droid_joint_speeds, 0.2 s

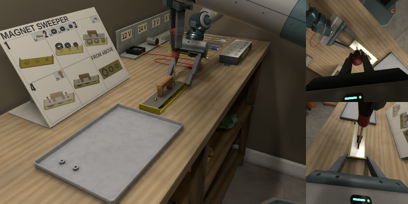R joints 93 52 -109 115 -75 32 -29, 569 -106 22, 13 69 -71, 98 -19 0, 75. L joints 108 8 -93 88 108 -91 -61, 575 -62 180, 0 0 -100, -63 78 0, 32. Torso joints 628. Camera 338 875 473, 28 -83 -48, -95 -32 0

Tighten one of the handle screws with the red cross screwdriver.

[-0.01, 0.00, 0.00, 0.00, 0.00, -0.01, 0.00, 0.49, -0.14, 0.02, 0.19, 0.04, -0.16, -0.13, -2.05, 1.00, 0.004]
